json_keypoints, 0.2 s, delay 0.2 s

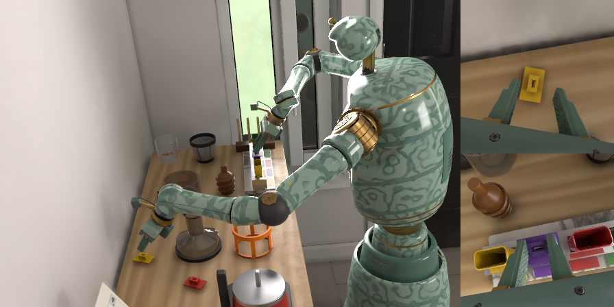R 521 -35 125, 52 23 -83, 41 -91 1, 25. L 663 518 70, 57 0 -82, -1 -100 -1, 44. Base. Camera -210 1608 1040, 40 -79 -46, -91 -40 -10
{"right": {"points": [458.8, -62.1, 223.8, 511.4, -14.4, 124.5, 530.1, -55.7, 124.9]}, "left": {"points": [594.7, 517.5, 168.9, 662.4, 485.6, 69.8, 662.8, 550.0, 70.2]}, "base": [0.0, 0.0, 0.000]}

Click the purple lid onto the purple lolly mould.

{"right": {"points": [459.6, -62.3, 223.0, 509.0, -9.4, 123.1, 532.2, -61.8, 123.3]}, "left": {"points": [608.0, 518.5, 149.9, 675.0, 495.4, 49.8, 674.0, 545.7, 50.2]}, "base": [0.2, -0.1, 0.000]}
